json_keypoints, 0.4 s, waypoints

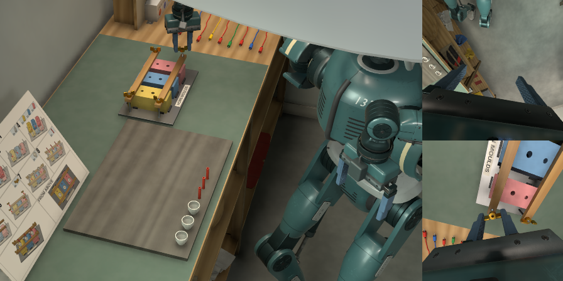R 146 -703 109, 0 0 -100, 94 -33 0, 35. L 323 263 345, 0 0 -100, 0 100 0, 110. Base. Camera 1153 849 1336, -44 -60 -66, -82 57 4
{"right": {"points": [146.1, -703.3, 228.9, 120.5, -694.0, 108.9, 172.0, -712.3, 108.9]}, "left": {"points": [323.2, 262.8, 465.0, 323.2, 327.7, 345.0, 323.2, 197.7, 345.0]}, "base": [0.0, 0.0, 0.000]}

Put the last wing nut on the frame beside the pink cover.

{"right": {"points": [146.4, -702.4, 225.8, 137.0, -699.0, 105.8, 155.8, -705.6, 105.8]}, "left": {"points": [323.2, 262.7, 465.0, 323.3, 327.8, 345.0, 323.2, 197.8, 344.9]}, "base": [0.5, 0.2, 0.000]}
